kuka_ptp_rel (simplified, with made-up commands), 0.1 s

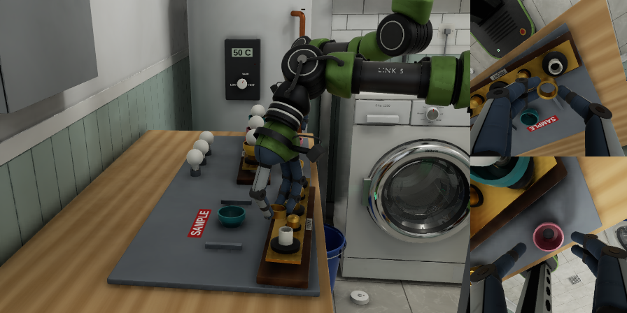R joints 47 1 83 38 -98 71, 375 -438 74, 0 0 -100, -45 -89 0, 70, tips 0 -44 145, 12 43 147, -12 43 147. L joints -11 -15 107 -37 -75 -111, 400 224 117, 0 0 -100, 60 80 0, 24, tips 0 21 145, 12 -20 146, -12 -20 146. Torso joints 760. Base. Camera 373 971 470, 12 -94 -33, -99 -13 -1

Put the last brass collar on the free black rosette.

R: GRIP(70.8)
L: PTP_REL {A1 1.11, A2 -0.66, A3 0.26, A4 0.23, A5 0.97, A6 -0.70}
L: GRIP(9.8)
